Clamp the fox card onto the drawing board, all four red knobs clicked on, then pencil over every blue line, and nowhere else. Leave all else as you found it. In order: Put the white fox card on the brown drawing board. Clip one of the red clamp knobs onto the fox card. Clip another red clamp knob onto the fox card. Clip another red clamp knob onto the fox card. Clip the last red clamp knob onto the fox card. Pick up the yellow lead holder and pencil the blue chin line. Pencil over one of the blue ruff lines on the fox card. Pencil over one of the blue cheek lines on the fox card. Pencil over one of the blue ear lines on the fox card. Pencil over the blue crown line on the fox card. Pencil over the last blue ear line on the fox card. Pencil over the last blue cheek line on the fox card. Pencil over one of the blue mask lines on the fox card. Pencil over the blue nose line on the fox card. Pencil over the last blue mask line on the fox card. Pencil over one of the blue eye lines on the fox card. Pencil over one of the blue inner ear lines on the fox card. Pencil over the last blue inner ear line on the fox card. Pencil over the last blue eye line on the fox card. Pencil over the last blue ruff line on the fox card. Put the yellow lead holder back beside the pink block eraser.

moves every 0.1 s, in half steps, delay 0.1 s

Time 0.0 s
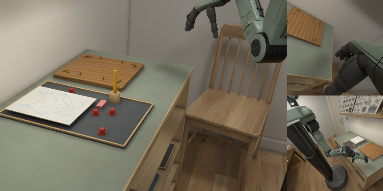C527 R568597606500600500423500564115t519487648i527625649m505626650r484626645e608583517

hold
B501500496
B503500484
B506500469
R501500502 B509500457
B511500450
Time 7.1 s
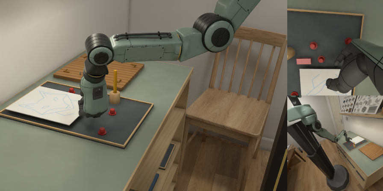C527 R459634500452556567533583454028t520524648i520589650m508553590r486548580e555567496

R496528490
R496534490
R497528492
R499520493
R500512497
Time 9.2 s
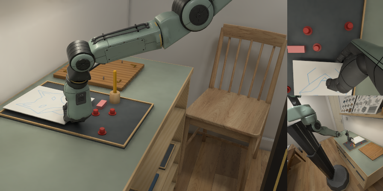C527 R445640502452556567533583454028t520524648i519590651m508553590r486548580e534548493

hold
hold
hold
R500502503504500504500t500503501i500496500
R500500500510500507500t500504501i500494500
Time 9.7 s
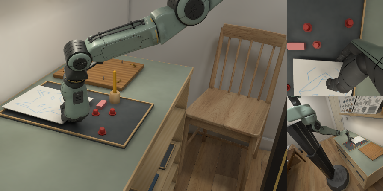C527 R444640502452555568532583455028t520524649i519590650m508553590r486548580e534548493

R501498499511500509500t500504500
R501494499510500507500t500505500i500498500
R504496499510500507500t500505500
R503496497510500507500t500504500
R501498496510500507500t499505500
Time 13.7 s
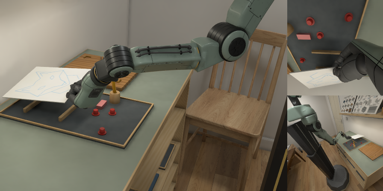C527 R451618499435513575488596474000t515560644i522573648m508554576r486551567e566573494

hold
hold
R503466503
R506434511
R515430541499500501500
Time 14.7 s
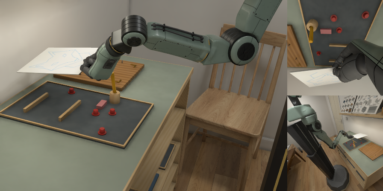C527 R461604524434515574487595470000t515560644i521573648m508554576r486551567e581580506

R541504600499502501500
R541504600497500503500
R542504599497500503500
R542502599499500501500
R541502598497500500500
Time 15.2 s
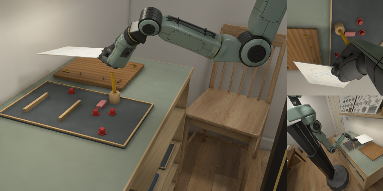C527 R472605551434517573487593467000t519559645i521573648m508554576r486551567e594583513

R542504599496500501500
R542504599497500503500t515531481i506471486
R542504596497500503500
R539510591
R534522582497502500500
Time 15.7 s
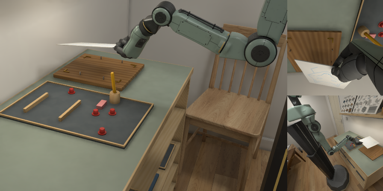C527 R484607578433519572486592463000t520558645i521573648m508554576r486551567e601584515

R527536564
R518544550499500501500
R513550530
R507550518
R503548508
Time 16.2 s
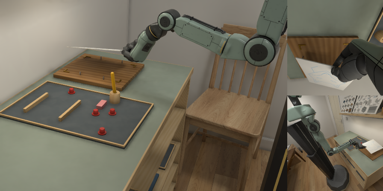C527 R488619591433520572485591461000t520558645i521573648m508554576r486551567e602584516

R500544503
R500540500
R500536500
R500522500
hold
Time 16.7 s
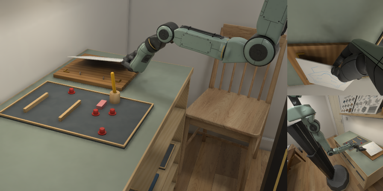C527 R488629591433520572485591462000t520558645i521573648m508554576r486551567e602584516

hold
hold
hold
R500488497511498492500
R499478496523496483500
R499474496525494480500
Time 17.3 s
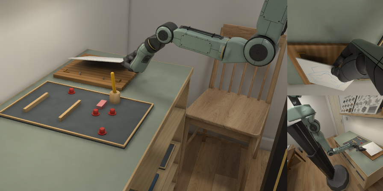C527 R488627591433518572492595469000t520558645i521573648m508554576r486551567e601584516

R499476496527494482500
R497490497525496483500
R496506499524496484500t515531480
R496520499516498490500
R497526500
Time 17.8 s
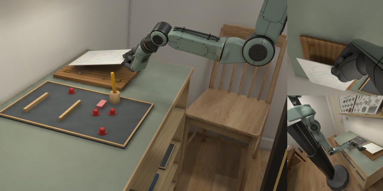C527 R487626590432513573508599490000t520558645i521573648m508554576r486551567e599584516

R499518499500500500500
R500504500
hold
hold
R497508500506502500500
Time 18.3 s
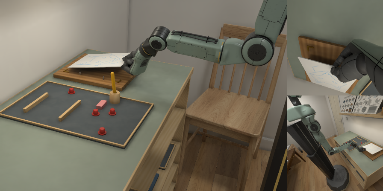C527 R487628590432513573509599490000t521558645i521573648m508554576r486551567e599584516

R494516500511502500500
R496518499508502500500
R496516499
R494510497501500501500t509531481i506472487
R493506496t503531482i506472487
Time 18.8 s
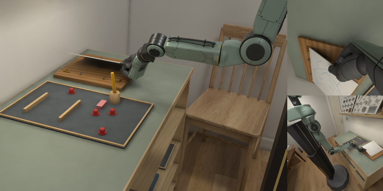C527 R486632590433509574509600496000t531559644i521572647m508554576r486551567e597583516

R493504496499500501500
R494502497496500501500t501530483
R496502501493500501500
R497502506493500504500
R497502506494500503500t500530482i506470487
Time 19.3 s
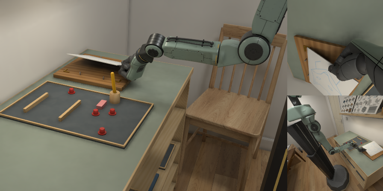C527 R484633590433511574508599492000t530560645i521573648m508554576r486551567e596583517

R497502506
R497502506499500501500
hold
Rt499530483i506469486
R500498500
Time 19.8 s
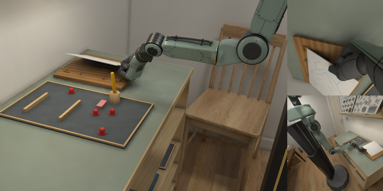C527 R484633591433512574507599491000t529560645i521573648m508554576r486551567e595583517

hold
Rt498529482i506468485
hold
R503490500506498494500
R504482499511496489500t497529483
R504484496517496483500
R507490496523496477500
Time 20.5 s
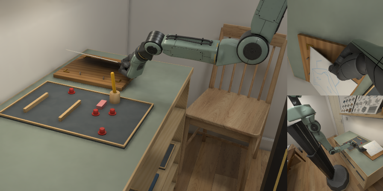C527 R484631590433512573516599498000t530560645i521573648m508554576r486551567e595583517

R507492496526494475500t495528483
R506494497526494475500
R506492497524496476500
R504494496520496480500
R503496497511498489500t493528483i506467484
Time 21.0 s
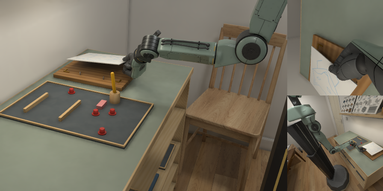C527 R486629589431512572538590521000t529560645i521573648m508554576r486551567e592583516

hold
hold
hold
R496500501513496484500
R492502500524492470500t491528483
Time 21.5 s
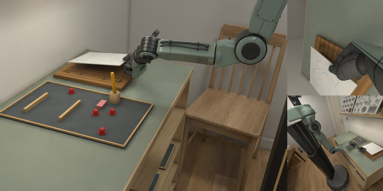C527 R486629589431513571543586526000t529560645i522573648m508554576r486551567e591582517

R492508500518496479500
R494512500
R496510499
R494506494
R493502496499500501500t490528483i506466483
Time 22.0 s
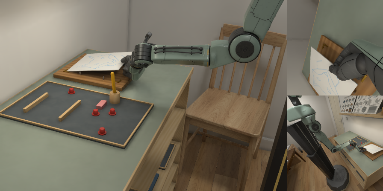C527 R484631589431514571551579534000t529560645i522573648m508554576r486551567e586582517

R493502499496500501500
R496502501493500501500
R499502504493498501500
R499502507496498501500t489528483
R496500507
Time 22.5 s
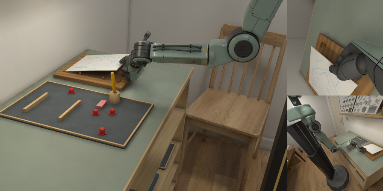C527 R483632589431517570550581530000t528560645i521573648m508554576r486551567e586581517

hold
Rt488528483i507465483
hold
hold
R499488501t487528482i507465482
R504476501501500499500
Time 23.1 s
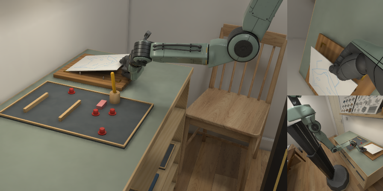C527 R483632590431517570550581530000t528560645i521573648m508554576r486551567e586581517

R513476499504500496500
R518480496506500497500
R514488497504500499500t487528482
R507496499
hold
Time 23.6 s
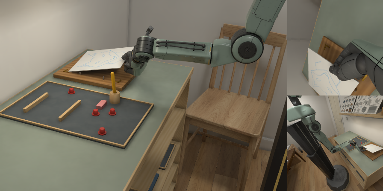C527 R486627589431517570552579532000t527560645i521573648m508554576r486551567e589582517

hold
hold
R500498500
hold
R499498499
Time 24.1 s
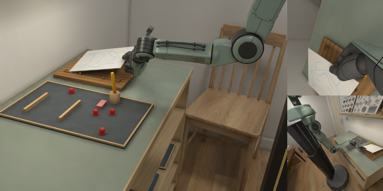C527 R486627589431517571552579532000t527560645i521573648m508554576r486551567e589582517

hold
hold
hold
R501508501490504510500
R500518503483508517500
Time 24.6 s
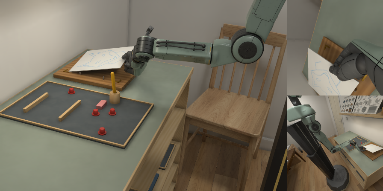C527 R486627589432517571550582529000t527560645i521574648m508554576r486551567e589582517

R499520501489506511500
R496516501
R494512497
R493506496
R493502496499500501500
